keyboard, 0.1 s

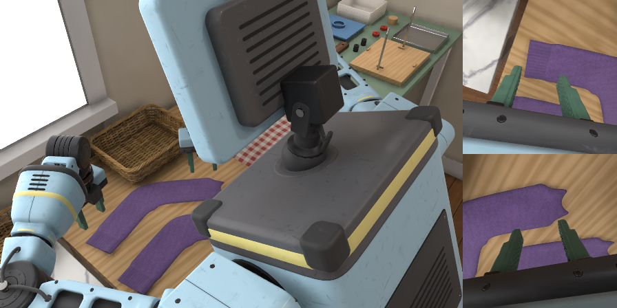R -76 789 808, 1 100 -1, 99 -1 13, 50. L -336 787 637, 0 100 1, 47 -1 88, 50. Base. Camera 1687, 0 68 74, 100 0 0

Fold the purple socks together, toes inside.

R> f1 w1 x3 L> f1 w1 x3
